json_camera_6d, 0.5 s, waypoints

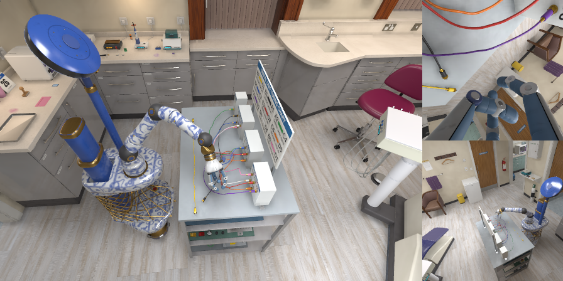R 40 236 1031, 28 95 12, 31 3 -95, 26, tips 0 28 102, 15 9 147, -15 9 146. Base. Camera 1968, 2 -66 -75
{"arm": {"position": [0.040, 0.236, 1.031], "rotation": [0.910, -0.302, 0.285, 0.307, 0.028, -0.951], "gripper": 0.026, "thumb": [0.000, 0.028, 0.102], "index": [0.015, 0.009, 0.147], "middle": [-0.015, 0.009, 0.146]}, "base": [0.000, 0.000, 0.000]}

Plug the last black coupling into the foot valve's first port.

{"arm": {"position": [-0.019, 0.266, 1.071], "rotation": [0.985, 0.142, -0.099, -0.109, 0.060, -0.992], "gripper": 0.026, "thumb": [0.000, 0.028, 0.102], "index": [0.015, 0.009, 0.147], "middle": [-0.015, 0.009, 0.146]}, "base": [0.000, 0.000, 0.000]}
